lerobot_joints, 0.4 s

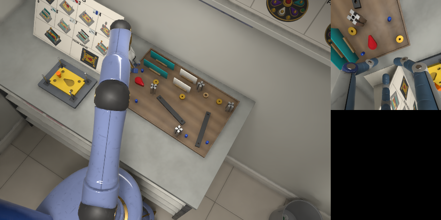R joints -22 47 10 70 -8 63 -92, 571 271 963, 1 1 -100, -57 82 0, 42, tips 0 -29 147, 25 14 147, -25 15 147. Torso joints 564. Base. Camera 46 -154 2079, 38 15 -91, 52 -85 7
{"j1.pos": -22.0, "j2.pos": 47.2, "j3.pos": 10.3, "j4.pos": 69.9, "j5.pos": -8.2, "j6.pos": 63.0, "j7.pos": -92.1, "grip.pos": 29, "thumb_x.pos": 0.0, "thumb_y.pos": -28.8, "thumb_z.pos": 146.6, "index_x.pos": 25.3, "index_y.pos": 14.3, "index_z.pos": 147.0, "middle_x.pos": -25.1, "middle_y.pos": 14.6, "middle_z.pos": 146.9, "t1.pos": 563.9, "forward.pos": 0.0, "left.pos": 0.0, "turn_left.pos": 0.0}

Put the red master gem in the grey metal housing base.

{"j1.pos": -15.5, "j2.pos": 50.7, "j3.pos": 12.4, "j4.pos": 68.2, "j5.pos": -10.3, "j6.pos": 61.7, "j7.pos": -106.8, "grip.pos": 29, "thumb_x.pos": 0.0, "thumb_y.pos": -28.5, "thumb_z.pos": 146.6, "index_x.pos": 25.4, "index_y.pos": 14.4, "index_z.pos": 147.0, "middle_x.pos": -25.1, "middle_y.pos": 14.7, "middle_z.pos": 146.9, "t1.pos": 563.9, "forward.pos": 0.1, "left.pos": 0.0, "turn_left.pos": 0.0}
